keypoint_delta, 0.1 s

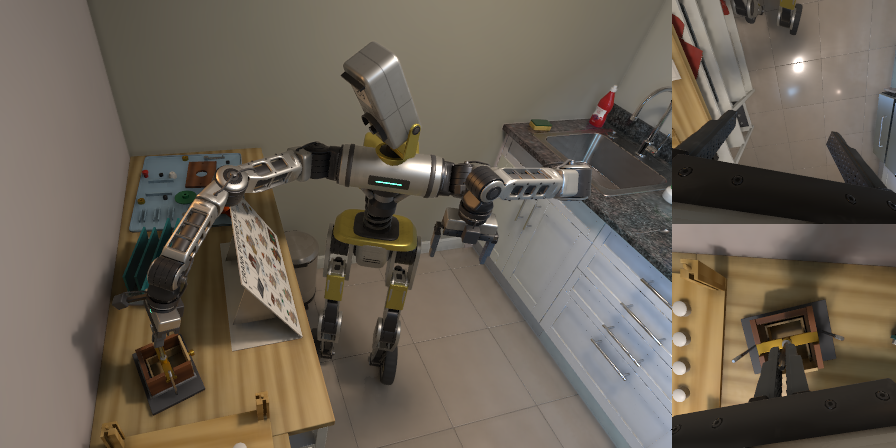R -345 895 574, -22 96 -15, -55 0 84, 7. L 352 702 723, 0 100 0, 99 0 -12, 110. Base. Camera 1047, 5 66 75, 100 -8 0

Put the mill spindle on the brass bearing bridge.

R500501500507500491494500510 L500500500 B500500500
